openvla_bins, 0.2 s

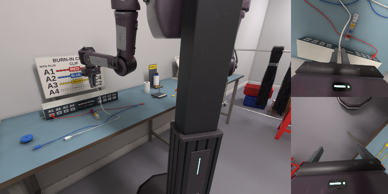R 514 -61 1055, 1 93 37, -97 -8 21, 110. L -346 -75 948, 0 93 37, -60 30 -74, 11. Base. Camera 1230, -1 -93 -37

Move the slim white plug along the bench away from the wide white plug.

128 128 128 128 128 128 255 156 121 154 127 166 144 0 128 128 128
